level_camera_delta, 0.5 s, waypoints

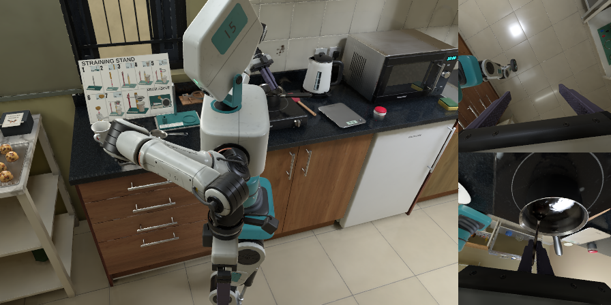R 251 773 1528, 50 61 -61, 77 1 64, 9. L 9 678 417, 0 100 0, -2 0 -100, 128. Base. Camera 1850, 2 62 79, 100 -3 0

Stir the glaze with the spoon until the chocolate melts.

R545500502500500500491 L500500500 B500500500
